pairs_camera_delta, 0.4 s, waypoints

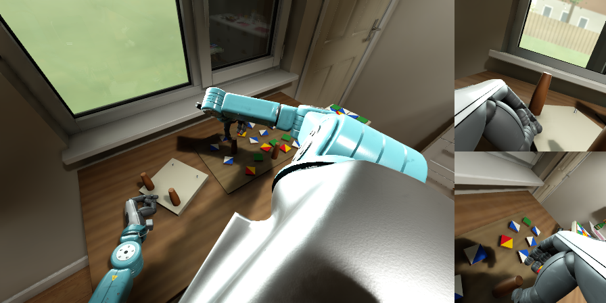R 29 -72 737, 0 69 72, 74 -49 46, 42, tips 15 18 124, 22 75 125, 4 75 125. L -261 160 640, 37 -27 89, 86 45 -22, 0, tips 21 -44 80, 19 -37 119, 6 -43 74. Base. Head -57 47. Camera 1383, 0 -69 -73

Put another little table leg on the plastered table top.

R: position x=-1 y=+14 z=+17 rotation rx=-0.1 ry=-0.3 rz=-0.2 grip=+1 thumb thumb_x=+0 thumb_y=+0 thumb_z=+0 index index_x=+0 index_y=-1 index_z=+0 middle middle_x=+0 middle_y=-1 middle_z=+0 | L: position x=-2 y=+9 z=+4 rotation rx=-0.9 ry=-0.6 rz=+0.3 thumb thumb_x=+1 thumb_y=-1 thumb_z=+0 index index_x=-4 index_y=-9 index_z=+4 middle middle_x=+0 middle_y=+0 middle_z=+0 | base forward=+0 left=+0 turn_left=+0.0
